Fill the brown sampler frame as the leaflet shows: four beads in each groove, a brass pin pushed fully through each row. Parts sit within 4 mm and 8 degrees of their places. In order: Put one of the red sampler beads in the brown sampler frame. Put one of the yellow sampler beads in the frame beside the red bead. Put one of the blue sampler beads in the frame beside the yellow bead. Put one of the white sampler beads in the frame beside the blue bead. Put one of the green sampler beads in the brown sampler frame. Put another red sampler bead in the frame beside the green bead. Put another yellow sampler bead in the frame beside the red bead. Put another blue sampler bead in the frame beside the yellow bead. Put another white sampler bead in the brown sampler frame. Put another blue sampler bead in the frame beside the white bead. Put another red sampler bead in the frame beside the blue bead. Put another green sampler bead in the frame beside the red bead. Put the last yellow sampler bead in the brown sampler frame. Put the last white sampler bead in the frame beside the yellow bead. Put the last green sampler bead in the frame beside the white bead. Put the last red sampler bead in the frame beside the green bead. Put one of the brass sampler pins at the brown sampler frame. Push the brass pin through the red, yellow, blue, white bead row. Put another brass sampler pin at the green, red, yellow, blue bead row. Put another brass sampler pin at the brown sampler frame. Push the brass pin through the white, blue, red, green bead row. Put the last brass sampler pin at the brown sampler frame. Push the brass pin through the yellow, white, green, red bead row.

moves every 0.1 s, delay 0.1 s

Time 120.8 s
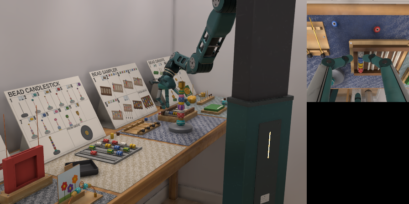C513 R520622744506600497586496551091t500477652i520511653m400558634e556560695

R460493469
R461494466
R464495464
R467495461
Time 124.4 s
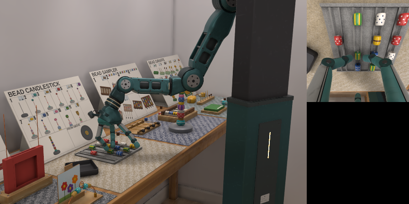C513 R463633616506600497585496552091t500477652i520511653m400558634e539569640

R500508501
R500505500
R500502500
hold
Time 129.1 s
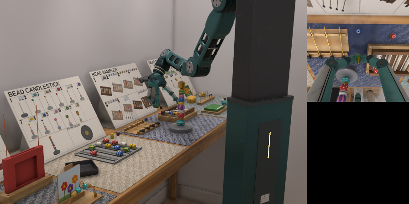C513 R511618735505600496585498552083t500482653i515508653m400558634e553563688

R548507522
R548508520
R541507516
R531506512
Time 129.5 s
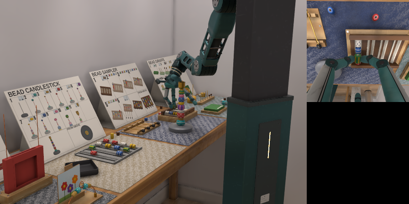C513 R535622746505600496585498552083t500482653i515508653m400558634e563562693

R519505508
R509504504
R503502501
hold
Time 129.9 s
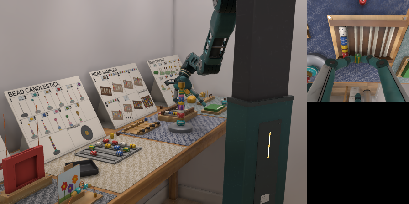C513 R542624748505600496585497552083t500482653i515508653m400558634e566561695

hold
hold
hold
R499504500
R499508501
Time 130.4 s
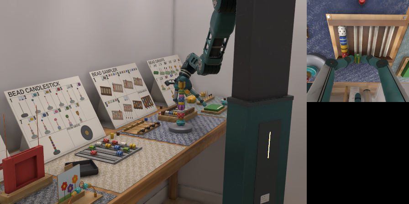C513 R542624749506600496585497552083t500482653i515508653m400558634e566561695

R500510501500501499500
R500509500
R501507499
R502504499
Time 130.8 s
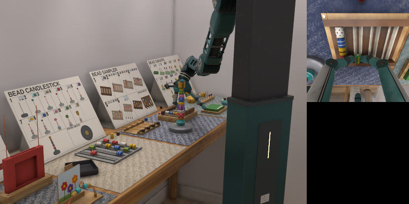C513 R542628749507600496586496551083t500482653i515508653m400558634e565561696

R502503499
hold
hold
R501500500
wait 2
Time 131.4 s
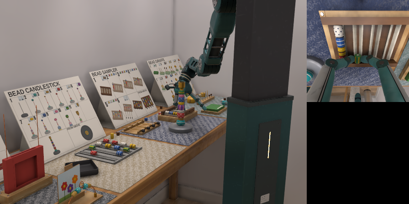C513 R543629748506600496586496551084t500482653i515508653m400558634e566561695

Rt500495500i503502500
Rt500496499
Rt500496499
Rt500496500i503502500
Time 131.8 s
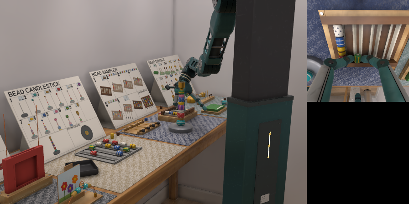C513 R543629748507600496586496551088t500478652i517510653m400558634e566561695

Rt500498501i503502500
hold
hold
Rt500501500
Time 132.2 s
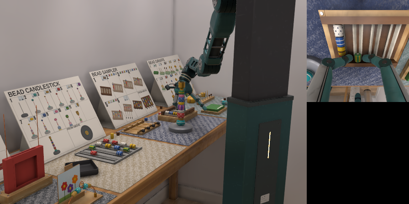C513 R543629748507600496586496551091t500476653i520512653m400558634e566561695

Ri501500499
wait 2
R500489500
R497478499
R484478493
R468484487500500500500
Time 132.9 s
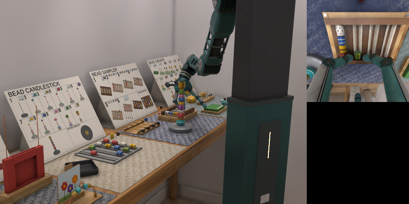C513 R542624748506600497586496551092t500477653i520512652m400558634e566562695

R457490483
R452493482
R451495480
R452495478
